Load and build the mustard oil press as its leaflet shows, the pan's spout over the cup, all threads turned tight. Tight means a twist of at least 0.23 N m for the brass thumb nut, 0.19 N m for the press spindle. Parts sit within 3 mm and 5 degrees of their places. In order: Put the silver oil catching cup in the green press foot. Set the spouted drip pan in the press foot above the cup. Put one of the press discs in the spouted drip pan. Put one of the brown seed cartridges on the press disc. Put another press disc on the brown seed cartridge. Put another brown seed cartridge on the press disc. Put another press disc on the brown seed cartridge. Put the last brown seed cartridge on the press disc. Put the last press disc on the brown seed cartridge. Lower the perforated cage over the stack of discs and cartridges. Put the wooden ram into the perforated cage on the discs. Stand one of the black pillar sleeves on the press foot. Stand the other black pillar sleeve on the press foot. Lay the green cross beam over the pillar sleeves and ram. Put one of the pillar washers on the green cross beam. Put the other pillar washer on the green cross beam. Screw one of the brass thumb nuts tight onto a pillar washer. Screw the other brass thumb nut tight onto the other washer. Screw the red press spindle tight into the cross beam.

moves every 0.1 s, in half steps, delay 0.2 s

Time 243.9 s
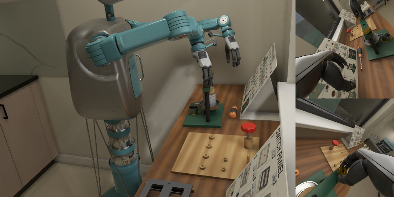C523 R553615553500600500502500400025t514526625i524565626m506565625e523544519 L601618624500600500478500597058t515490625i524417625m507417626e531575670

R510502480500484500500t500499500i500503500m500503500
R520502482500470500500t500501499i500504500m500504500
R528502484500462500500t502501499i500507500m500506500
R529502483500460500500i500505500e495486478
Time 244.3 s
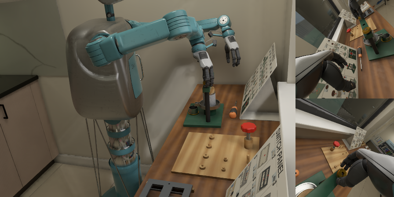C523 R555615551500600500513500401037t512516625i524568626m506568625e522543515 L600618625500600500478500597058t515490625i524417625m507417626e531575670

R525502478498460499500t504507499
R517502475498458499500t503510499
R506502475498458499500t500512499
R493502477500458500500t497511499m501500500
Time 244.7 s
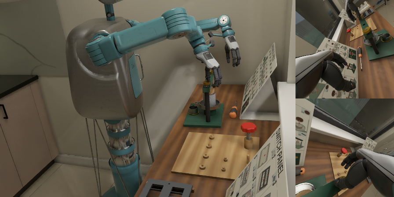C523 R560615548500600500541500409043t519515624i524573626m506573625e521541510 L601619625500600500478500597058t515490625i524417625m507417626e531574669

R484502483499460502500t493509499
R477502491499458502500t490503500
R476502504499458502500t489497500e488486474
R478504517500456500500t491492501e490486482
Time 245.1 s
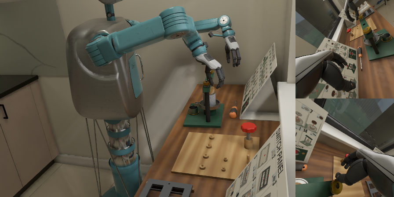C523 R559615545501600500561500421028t521530623i524573626m507573625e519539503 L601619624500600500478500597058t515490625i524417625m507417626e531574669

R486504527500458500500t494488502
R494502534500458500500t498486502
R503500537500458500500t502486502
R511500540500458500500t506489502
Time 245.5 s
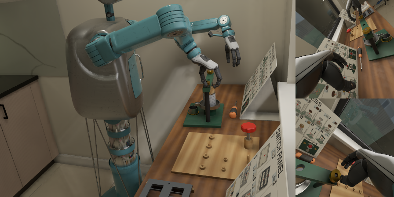C523 R556615548500600500582500442030t508528623i524573626m507573625e517537499 L600618624500600500478500597058t515490625i524417625m507417626e531574669

R520500536502460501500t509494501
R526500530503460499500t511499501
R529500518501460498500t510504500e494500482
R526500507501460498500t507508500e491496480
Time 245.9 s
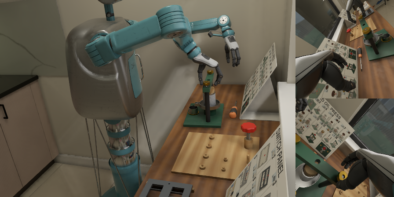C523 R558615555500600500596500472048t512510625i524573626m507573625e517538497 L600618625500600500478500597058t515490625i524417625m507417626e531574669

R524500496501460498500t504511500
R520500486501458498500t500512500
R512500479500458500500t496512499
R504502474500460500500t494510499
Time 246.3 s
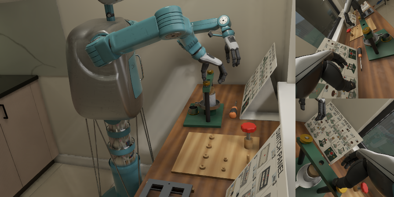C523 R563615556500600500600500501044t525514625i524573626m507573625e514538492 L600619625500600500478500597058t515490625i524417625m507417626e531575670

R492502474500460500500t491505500
R482504480500458500500t489497501
R472506492500456500500t487490502e479496469
R465508504500456500500t486485502
